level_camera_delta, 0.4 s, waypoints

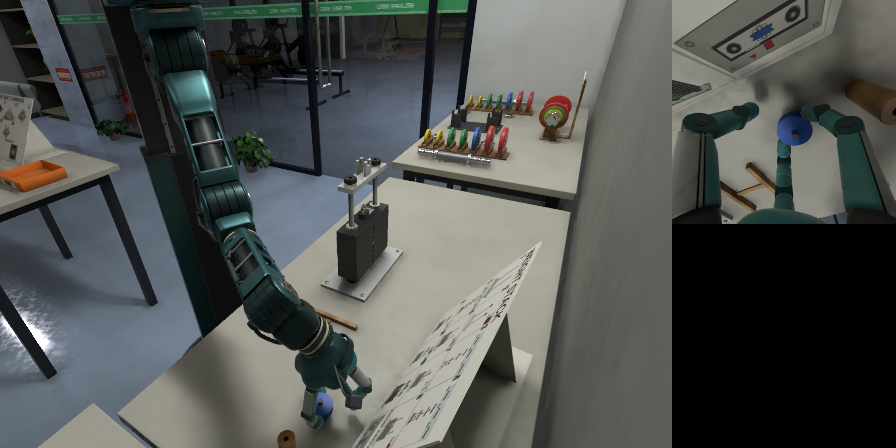R -39 604 401, 0 100 0, -100 0 3, 54, tips 0 -42 152, 28 16 155, -27 16 155. Base. Camera 636, -2 51 86, 100 4 0

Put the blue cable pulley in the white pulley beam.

R500444500501500499485t500500500i487492496m513492496 B500500500
